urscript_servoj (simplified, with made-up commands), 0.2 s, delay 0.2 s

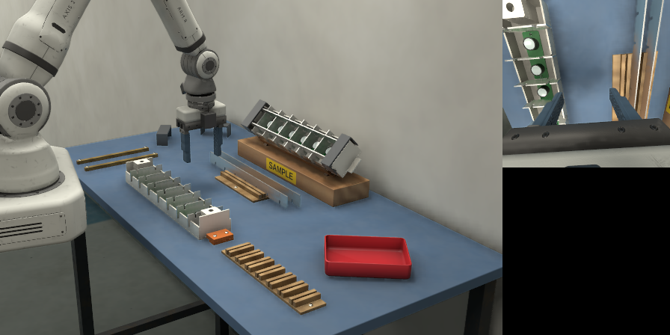R joints -20 31 121 1 28 -84, 480 154 97, 1 1 -100, 98 22 1, 73. Torso joints 532. Base. Camera 35 -1371 670, 33 87 -36, 94 -35 0
servoj([-0.3474, 0.5340, 2.1130, 0.0196, 0.4850, -1.4593])
rq_move(85)
set_torso([0.532])
set_base([0.000, 0.000, 0.0000])

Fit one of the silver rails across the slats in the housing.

servoj([-0.1855, 0.6299, 1.8998, 0.0092, 0.6034, -1.6117])
rq_move(209)
